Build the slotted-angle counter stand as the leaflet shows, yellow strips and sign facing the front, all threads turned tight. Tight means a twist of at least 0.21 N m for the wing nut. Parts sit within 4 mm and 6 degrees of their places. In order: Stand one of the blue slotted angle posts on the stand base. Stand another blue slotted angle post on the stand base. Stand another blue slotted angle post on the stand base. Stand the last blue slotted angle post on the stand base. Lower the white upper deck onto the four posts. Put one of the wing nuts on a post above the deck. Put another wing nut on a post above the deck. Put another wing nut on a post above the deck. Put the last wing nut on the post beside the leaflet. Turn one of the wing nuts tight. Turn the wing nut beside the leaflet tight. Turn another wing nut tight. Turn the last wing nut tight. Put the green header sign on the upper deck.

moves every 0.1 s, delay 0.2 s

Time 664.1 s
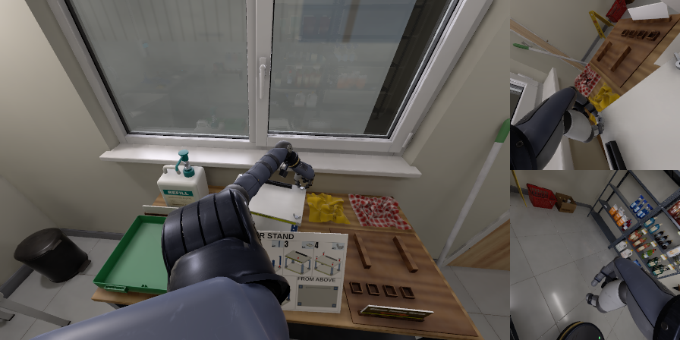C539 R632622244500600499542499409006t515531625i516562625m506544575r491541566l479539559e598559192 L553652409503598517402500519006t515468625i515439626m506456574r490460566l479461559e482607348 E572539

L502492502493444497500t502501500e509520480
L502493503492442495500e520520478
L500495503493441493500e528520476
L498498502494441491500
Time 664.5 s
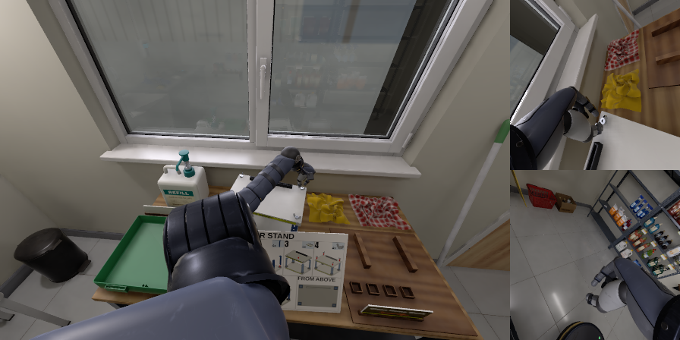C539 R633622244500600499542499409006t515531625i516562625m506544575r491541566l479539559e599559193 L554649409496600507418500443006t514468625i515438626m506456574r490460566l479461559e480617340 E572539

L497500500496441490500
L497500499498440491500
L499500498500440492500
L500501497502441494500
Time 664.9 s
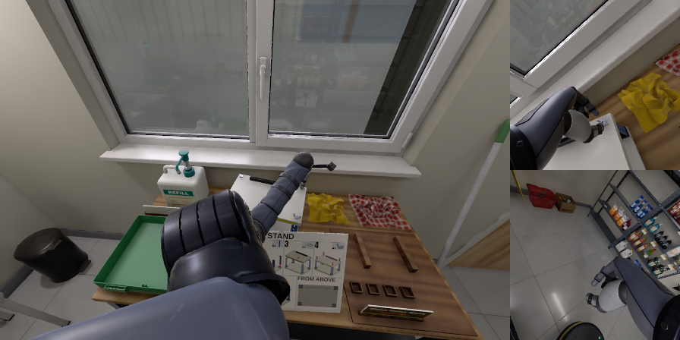C539 R633621244500600499542499409006t515531625i516562625m506544575r491541566l479539559e599559193 L553648410509600500491500400007t515469624i515438626m506456574r490460566l479461559e494624329 E572539

L501501497502441496500
L501501497502441498500e550474505
L502503498501446500500
L502506499499451502500
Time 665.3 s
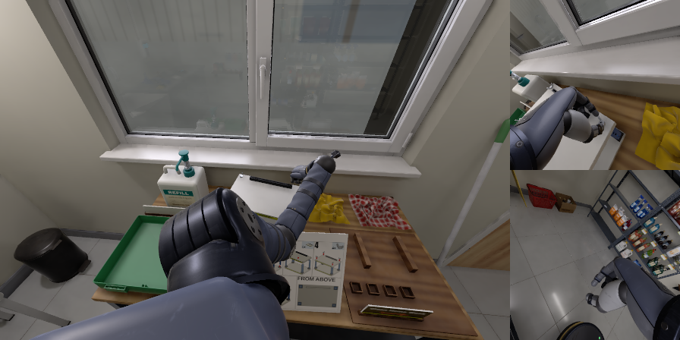C539 R633622244500600499542499409006t515531625i516562625m506544575r491541566l479539559e599559193 L553649410513598514577499437007t515469624i515438626m506456574r490460566l479461559e519620323 E572539

L502506498498463502500
L501502498499481501500
hold
hold
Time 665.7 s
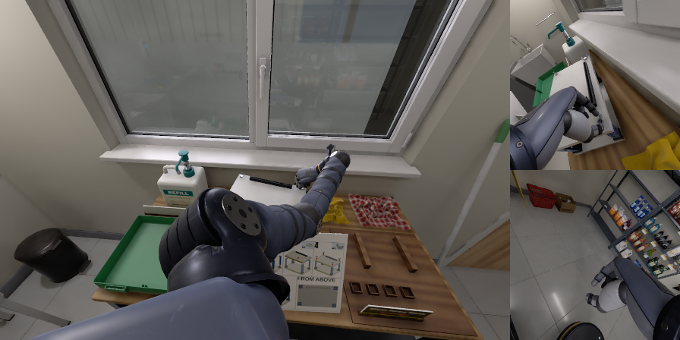C539 R632622244500600499542499409006t515531625i516562625m506544575r491541566l479539559e598559192 L553651409502598518599500484007t515469624i515438626m506456574r490460566l479461559e531606330 E572539

hold
hold
hold
L501500501
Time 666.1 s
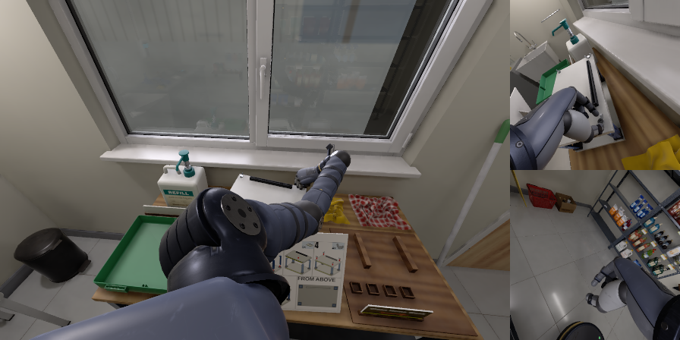C539 R633622244500600499542499409006t515531625i516562625m506544575r491541566l479539559e599559193 L553651409502598518599500485007t515469624i515438626m506456574r490460566l479461559e532606330 E572539

L501500501
hold
hold
L499503500501520500500
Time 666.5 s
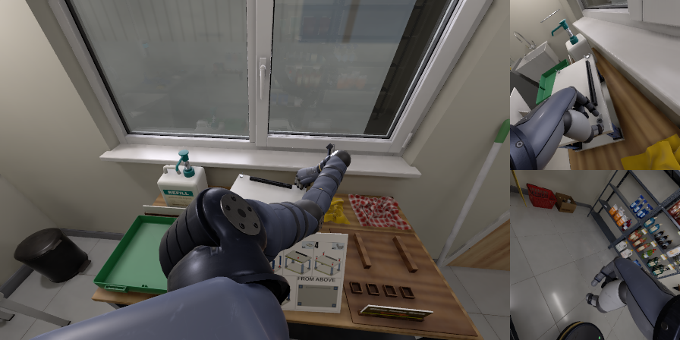C539 R633622244500600499542499409006t515531625i516562625m506544575r491541566l479539559e599559193 L553651409502598518599500485007t515469624i515438626m506456574r490460566l479461559e532605330 E572539

L498506501501540499500
L498506500500551500500
L499502502499555501500e451535486
L500501502498558503500
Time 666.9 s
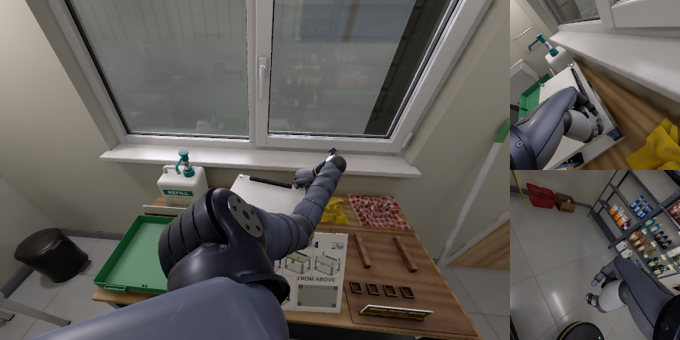C539 R632622244500600499542499409006t515531625i516562625m506544575r491541566l479539559e599559193 L553652410510598516586500450007t515469625i515437626m506456574r490460566l479461559e525614325 E572539

L501501503498559505500
L502501502498559507500
L502500502499559509500
L502500501502559510500i500500499e454490526
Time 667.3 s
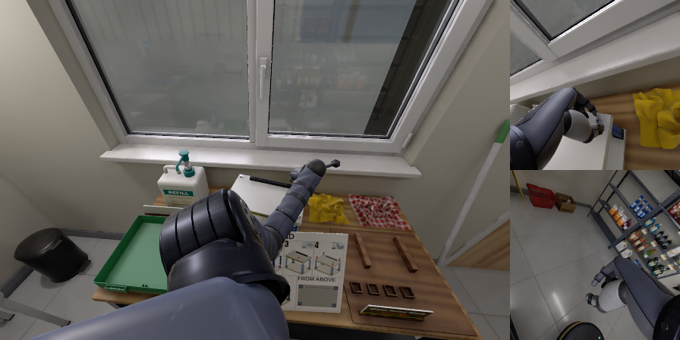C539 R633622244500600499542499409006t515531625i516562625m506544575r491541566l479539559e599559193 L553653410511599503519501402007t515469625i515438626m506456574r490460566l479461559e505625323 E572539

L502500499504559509500
L502500498505559508500t499498499
L501500498507558506500
L500500499507558504500e480477524
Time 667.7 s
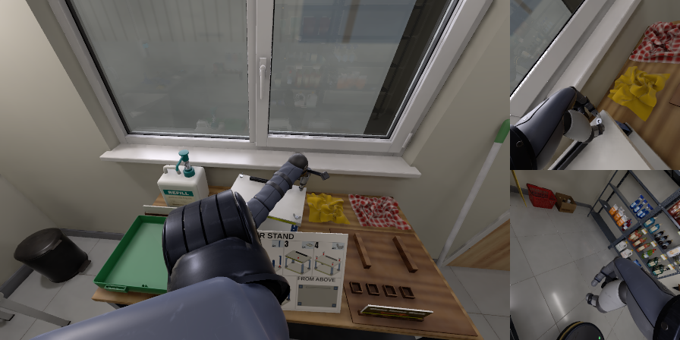C539 R633622244500600499542499409006t515531625i516562625m506544575r491541566l479539559e599559193 L554653410497600503437500422008t516470625i515438625m506456574r490460566l479461559e487622333 E572539

L499500499507557502500
L498499500505555500500
L497499501503554499500t498498500i500501501
L498498501501537499500t498497500
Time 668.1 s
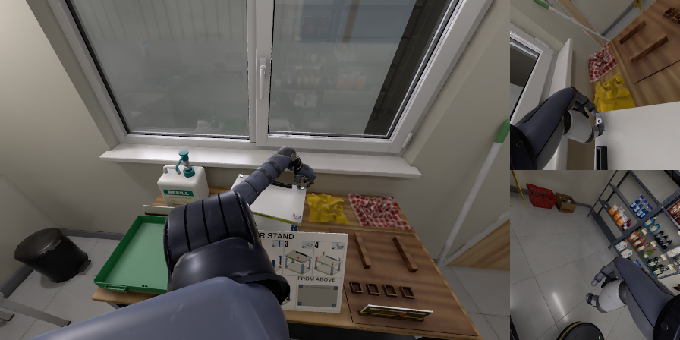C539 R633622244500600499542499409006t515531625i516562625m506544575r491541566l479539559e599559193 L554653409499599517400500496008t516470624i515438625m506456574r490460566l479461559e478612344 E572539

L500497501499495499500e502505496
L501496501497460500500t497498500e492526477
L500493501495446500500t497498499i500499500e493528474
L501491501494443499500e501523477
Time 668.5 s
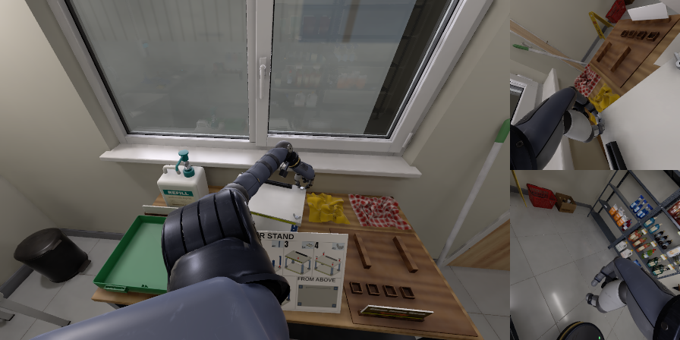C539 R633622244500600499542499409006t515531625i516562625m506544575r491541566l479539559e599559192 L554652409502599517401500510006t515468625i515438626m506456574r490460566l479461559e480610345 E572539

L501492502493442497500t501501500e511521478
L500493503492441495500e521520477
L498496504493440493500
L498498502494439491500
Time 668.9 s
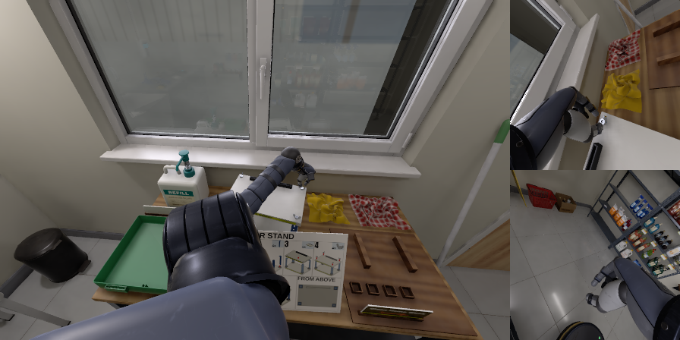C539 R633622244500600499542499409006t515531625i516562625m506544575r491541566l479539559e599559193 L554649410496600507419501442006t514467624i516438626m506456574r490460566l479461559e482617339 E572539

L497500500496439490500
L498500499499440490500
L499500498501440492500
L500500498502440494500
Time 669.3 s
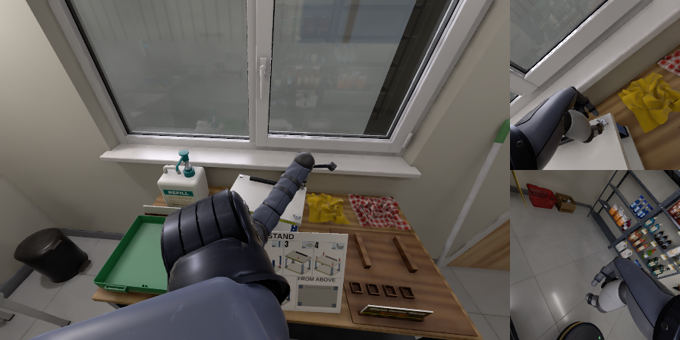C539 R633622244500600499542499409006t515531625i516562625m506544575r491541566l479539559e599559193 L553649410509600500493500400006t515468624i516438626m506456574r490460566l479461559e495624328 E572539

L501501498502440496500e550483497
L501501498502442498500
L501503498501446500500
L502506498500451501500
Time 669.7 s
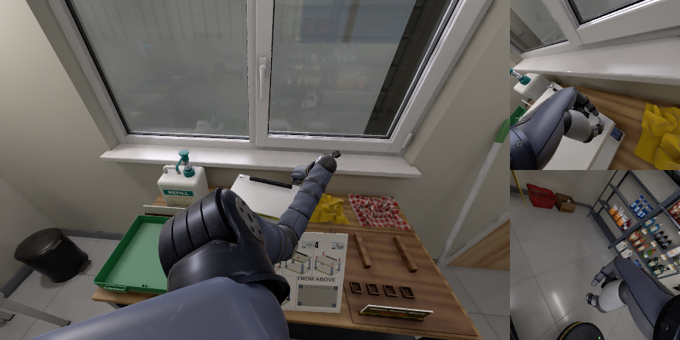C539 R632622244500600499542499409006t515531625i516562625m506544575r491541566l479539559e599559193 L553649410513598514578499438006t515468624i516438626m506456574r490460566l479461559e520619323 E572539

L501507499500475502500
L499507500500513501500
L498507500500542500500i500501500
L498503501499554500500i500501499
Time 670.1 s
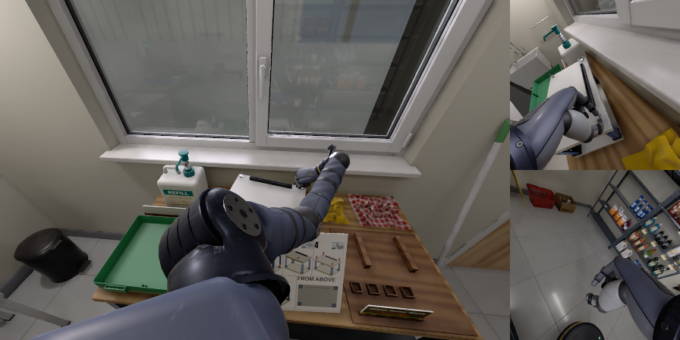C539 R632622244500600499542499409006t515531625i516562625m506544575r491541566l479539559e598559193 L553652409506598517594500465007t515468624i515437626m506456574r490460566l479461559e527612326 E572539

L499501501498558502500e449530491
L500500503498559505500i500501499
L502500503498559507500t499500500i500501500
L502500502499559508500
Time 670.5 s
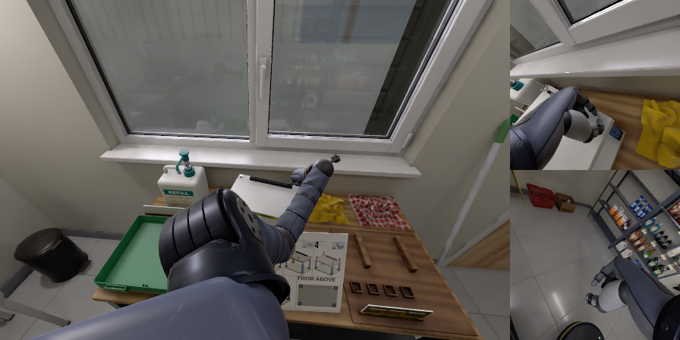C539 R633622244500600499542499409006t515531625i516562625m506544575r491541566l479539559e599559193 L553653410513599507548500412007t516469625i515437625m506456574r490460566l479461559e514623321 E572539

L502499500501559509500i500501500
L502499499503559509500
L502500499505559509500t499499499
L502500499506559507500
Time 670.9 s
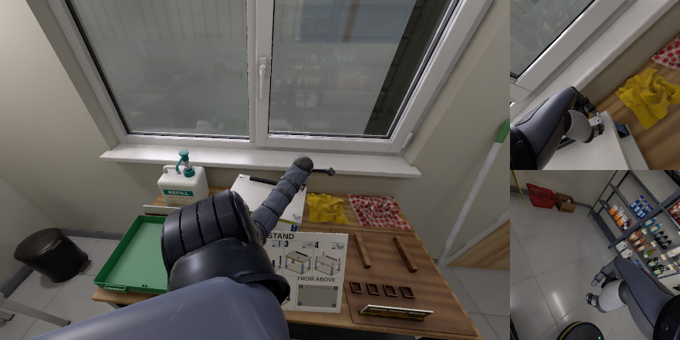C539 R633622244500600499542499409006t515531625i516562625m506544575r491541566l479539559e599559193 L554653410500600501454501411008t516470625i515437625m506456574r490460566l479461559e490624330 E572539

L501500498507559505500t498498499
L499500498507558503500
L498500499506556501500
L498499500504554499500e512475523
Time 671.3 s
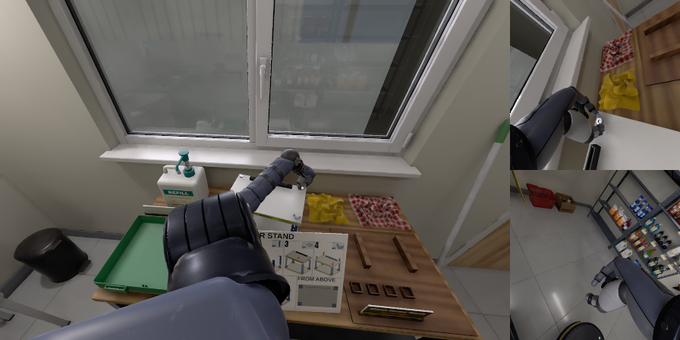C539 R633622244500600499542499409006t515531625i516562625m506544575r491541566l479539559e599559193 L554653409495599512405500468008t515470624i515438625m506456574r490460566l479461559e480616339 E572539

L498499501502549498500
L500497501500514499500t498498500
L502496501498472500500e491518485
L501494500496449500500e491530473
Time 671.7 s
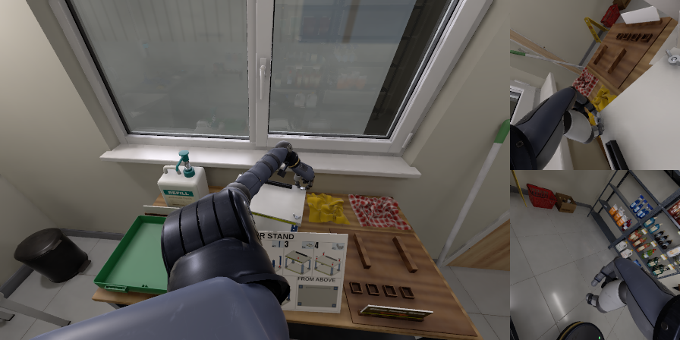C539 R633622244500600499542499409006t515531625i516562625m506544575r491541566l479539559e599559193 L554653409507598517407500537007t516469624i515438625m506456574r490460566l479461559e483606349 E572539

L501491500495444499500i500499500e499527474
L501490502493443498500t501500500e508522477
L501492503492441496500t501501500e518520478
L500495503492440493500e527519476
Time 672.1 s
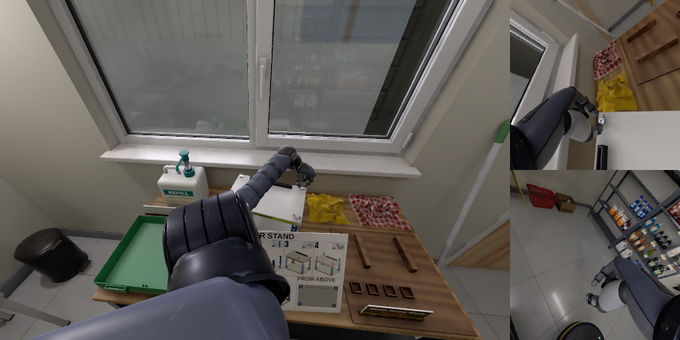C539 R633622244500600499542499409006t515531625i516562625m506544575r491541566l479539559e599559193 L554650409496599512405500468005t514468624i515438625m506456574r490460566l479461559e481615341 E572539

L498498502494440492500t501501500
L497499501496441491500
L498499500498441490500
R500500499 L499500498500440491500
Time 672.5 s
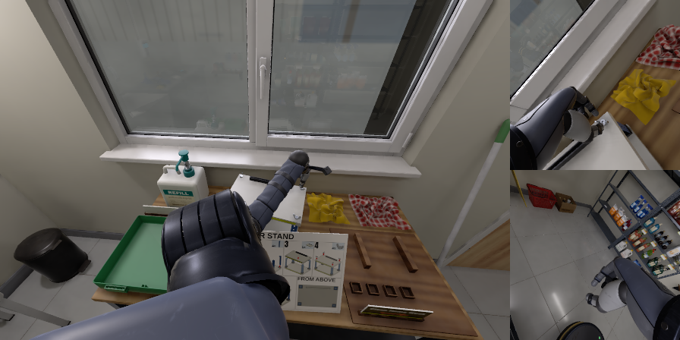C539 R633622244500600499542499409006t515531625i516562625m506544575r491541566l479539559e599559193 L553649410503600499464501407007t515469624i516438625m506456574r490460566l479461559e490623331 E572539

L500501497501440493500
L501500498502441495500
L501500498502441497500e549476504
L502502498501444500500
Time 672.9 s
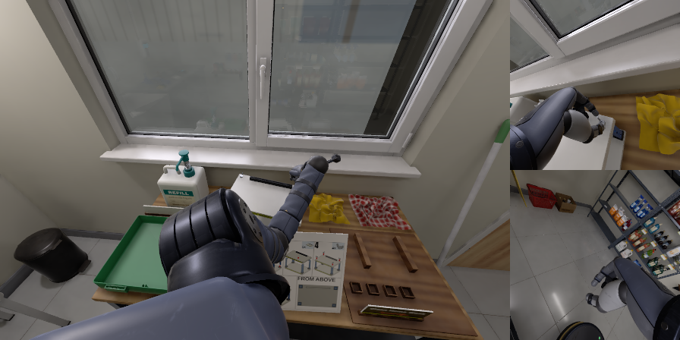C539 R633622244500600499542499409006t515531625i516562625m506544575r491541566l479539559e599559193 L553649410515599508548500412007t515469624i516438625m506456574r490460566l479461559e509625321 E572539

L502505498500450501500
L501507499499462501500
L500507499500498501500
L499506500501533500500
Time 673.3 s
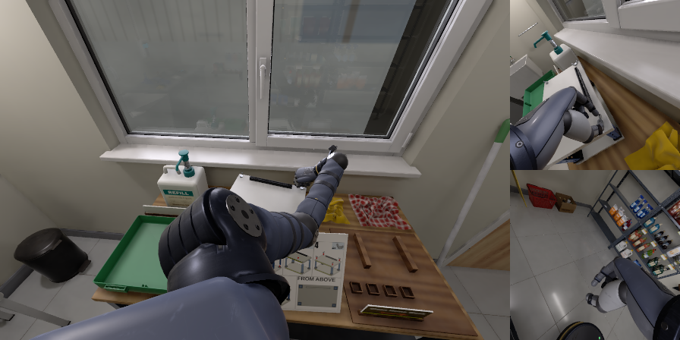C539 R632622244500600499542499409006t515531625i516562625m506544575r491541566l479539559e599559193 L553651409505598518597499475007t515469624i516438625m506456574r490460566l479461559e530609327 E572539

L498505500500551501500
L498501501498557502500i500501500e452533487
L500501502497559504500
L501501503497559505500
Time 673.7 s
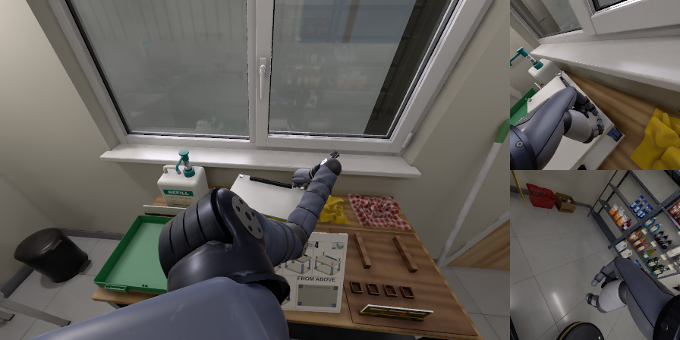C539 R633621244500600499542499409006t515531625i516562625m506544575r491541566l479539559e599559193 L553653410512598513572500430008t516469624i515437625m506456574r490460566l479461559e522619322 E572539

L502500502498559507500t498499500i500501500
L503499501500559509500e453498522
L503500500503559510500i500501500
L502500499504559509500
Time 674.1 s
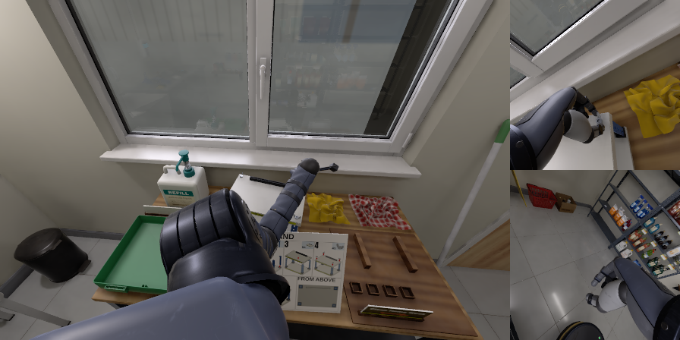C539 R633622244500600499542499409006t515531625i516562625m506544575r491541566l479539559e599559193 L554653410505600499482500402008t515470625i515437625m506456574r490460566l479461559e497625326 E572539

L502500499505559508500i500501500
L501500499507559506500t499498499
L500500498507558503500e481478525
L499500498506556501500t498497499i500501500
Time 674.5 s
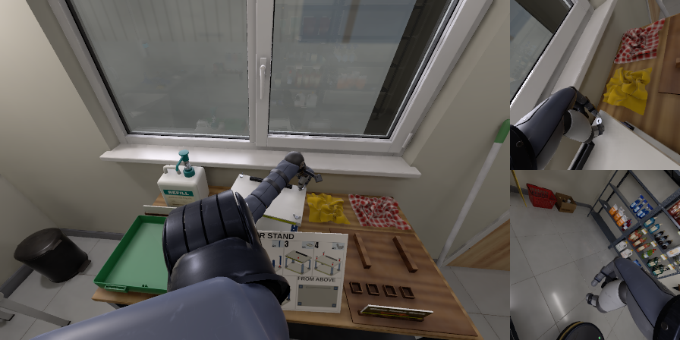C539 R633622244500600499542499409006t515531625i516562625m506544575r491541566l479539559e599559193 L554653410494600507419500441008t515470625i515438625m506456574r490460566l479461559e485620335 E572539

R500500500 L498500499505556500500
L497499501503556499500
L498498501501542498500t498497500
L499498501500520498500
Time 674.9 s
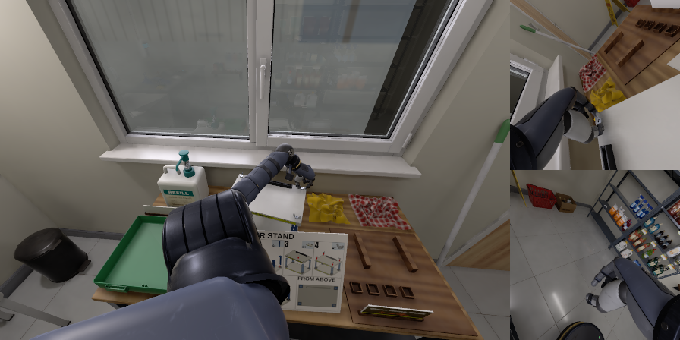C539 R633621244500600499542499409006t515531625i516562625m506544575r491541566l479539559e599559193 L554653409503598518402499520007t515469624i515438626m506456574r490460566l479461559e480610346 E572539

hold
Li500499500
L501499500
L502499500499485501500
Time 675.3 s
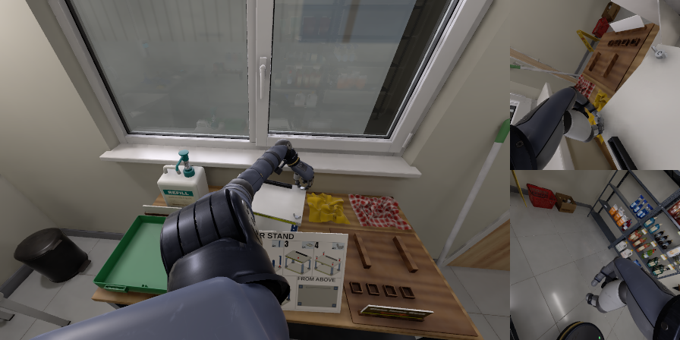C539 R632622244500600499542499409006t515531625i516562625m506544575r491541566l479539559e599559193 L553653409510598517412500547006t515468625i515438626m506456574r490460566l479461559e485604351 E572539

L503498500498463501500e485524480
L503495500497449501500t498498499e490533471
L501492501495445500500e498529472
L500491501494443498500t501500500e505523475
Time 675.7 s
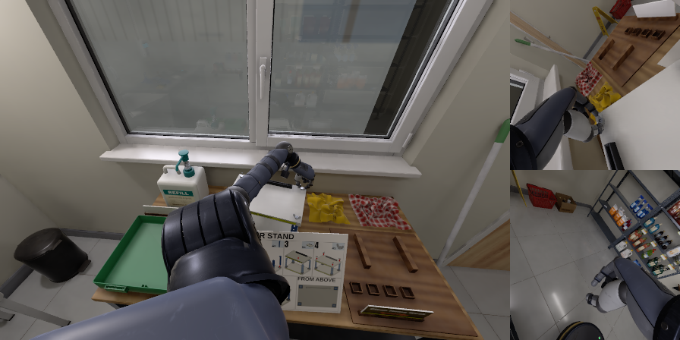C539 R632622244500600499542499409006t515531625i516562625m506544575r491541566l479539559e599559192 L554653409502599517401500514006t514468625i515438626m506456574r490460566l479461559e482608347 E572539

L500492502493442496500t501502500e514520476
L499494503492441494500e524519476
L498497503493441492500e532517475
L497499501495441491500t501501500
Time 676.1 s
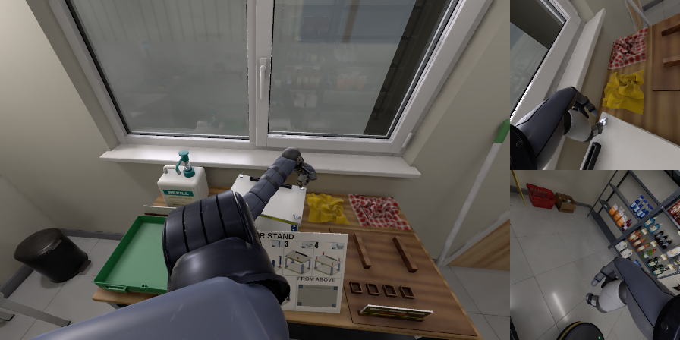C539 R632622244500600499542499409006t515531625i516562625m506544575r491541566l479539559e599559193 L554649410497600505423501436006t514468624i515438626m506456574r490460566l479461559e484619336 E572539

L498500499497441491500
L498500498499440492500
L500500498501440493500
L501501497502441494500
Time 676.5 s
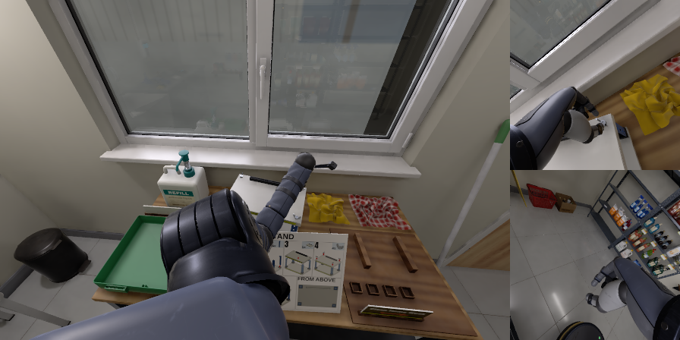C539 R633622244500600499542499409006t515531625i516562625m506544575r491541566l479539559e599559193 L553649410512599501511500401007t515469624i515438626m506456574r490460566l479461559e504626323 E572539

L501501497503441497500e547479500
L501502497502443499500
L502504498500449501500
L502507498499456501500
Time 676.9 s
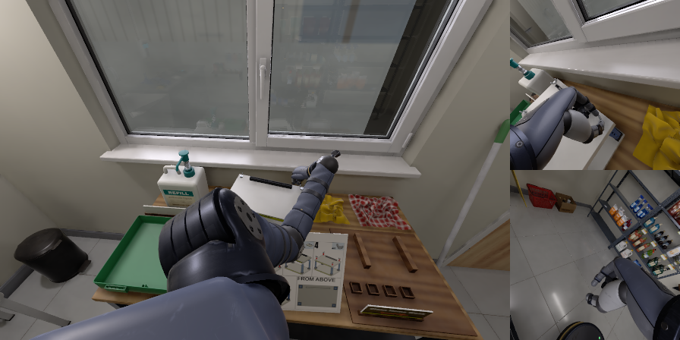C539 R632622244500600499542499409006t515531625i516562625m506544575r491541566l479539559e599559193 L553649410513598514576500435007t515469624i515438626m506456574r490460566l479461559e519621320 E572539

L500507500499486501500
L499507500500524501500
R499499499 L497506500500547501500
L498502500499556501500e454539482
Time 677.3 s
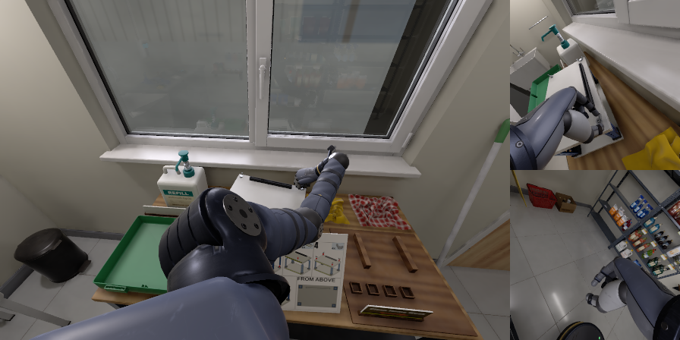C539 R632622244500600499542499409006t515531625i516562625m506544575r491541566l479539559e598559192 L553652409506598517595500468007t515469624i515438626m506456574r490460566l479461559e530609326 E572539

L500500502498558502500
L501500503497559505500t499499500i500501499
L502500503498559507500
L502500502500559508500t498499500e453501520
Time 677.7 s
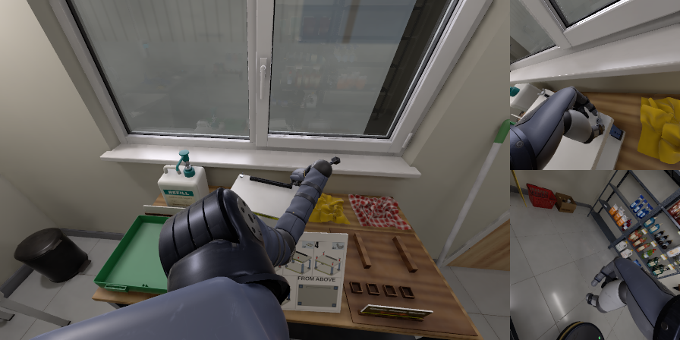C539 R633622244500600499542499409006t515531625i516562625m506544575r491541566l479539559e599559193 L553653410513599506542500409008t516469624i515437626m506456574r490460566l479461559e514624320 E572539

L502499500502559509500i500501500
L502499499503559510500
L502500499505559509500t499498500
L501500499507559507500t498498500
